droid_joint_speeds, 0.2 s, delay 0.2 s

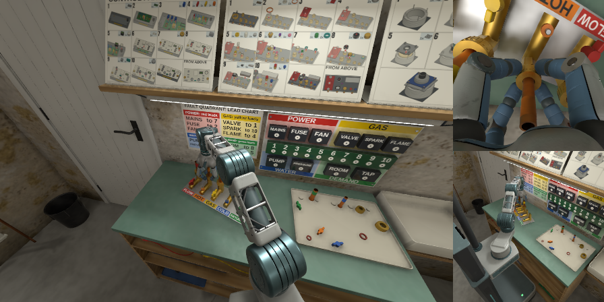R joints -32 -4 51 55 1 74 -15, 613 392 89, 0 0 -100, 64 77 0, 30, tips 0 -25 157, 25 0 158, 0 24 157, -24 0 157. Torso joints 550. Base. Camera 25 180 735, 78 15 -61, 19 -98 0

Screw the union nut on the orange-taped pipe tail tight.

[-0.21, 0.29, 0.02, -0.02, -0.03, 0.02, 1.95, 0.92, 0.000, 0.000, 0.000, -0.006, 0.000, -0.005, 0.000, 0.000, 0.000, 0.006, 0.000, -0.002, 0.000, 0.000, 0.000, 0.00]
